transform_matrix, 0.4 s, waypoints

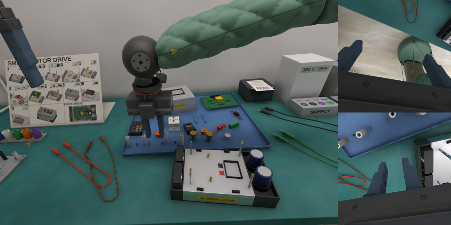R 650 229 957, -2 -1 -100, -28 -96 1, 27. L 533 446 1182, 0 0 -100, 0 -100 0, 110. Camera 278 228 1251, 84 -10 -53, -16 -98 -7
right matrix: 0.960 -0.281 -0.015 0.650 -0.281 -0.960 -0.010 0.229 -0.012 0.014 -1.000 0.957; gripper: 0.027
left matrix: 1.000 0.001 -0.002 0.533 0.001 -1.000 -0.001 0.446 -0.002 0.001 -1.000 1.182; gripper: 0.110

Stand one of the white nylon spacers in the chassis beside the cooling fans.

right matrix: 0.960 -0.281 -0.001 0.725 -0.281 -0.960 -0.002 0.319 0.000 0.002 -1.000 0.935
left matrix: 1.000 0.001 -0.002 0.532 0.001 -1.000 -0.002 0.446 -0.002 0.002 -1.000 1.182
